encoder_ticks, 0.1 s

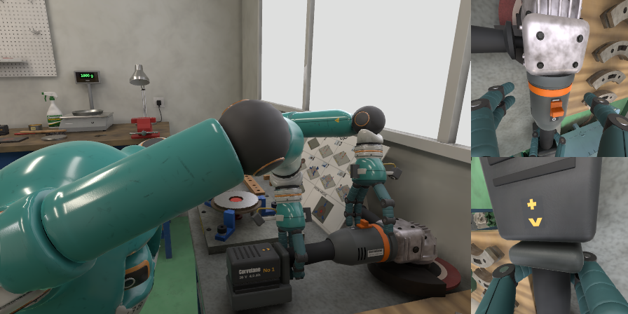R joints 148 17 -105 83 -66 87 160, 452 60 57, 11 -38 -92, -26 88 -39, 0, tips 0 -7 141, 12 0 143, -12 0 144. L joints 121 62 -73 74 -66 85 -33, 617 146 134, 0 -36 -93, 28 -90 34, 108, tips 0 63 145, 12 -62 147, -12 -63 146. Torso joints 344. Base. Camera 398 -487 455, -12 96 -26, 99 12 -1
3735,2247,849,2995,1300,3036,3867,0,0,-7,141,12,0,143,-12,0,144,3419,2757,1220,2889,1297,3017,1668,108,0,63,145,12,-62,147,-12,-63,146,344,0,0,2048

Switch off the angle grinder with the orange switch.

3740,2256,857,3001,1303,3035,3867,0,0,6,133,12,-10,137,-12,-14,136,3496,2748,1179,2882,1244,3126,1712,109,0,63,145,12,-62,147,-12,-63,146,344,0,0,2048
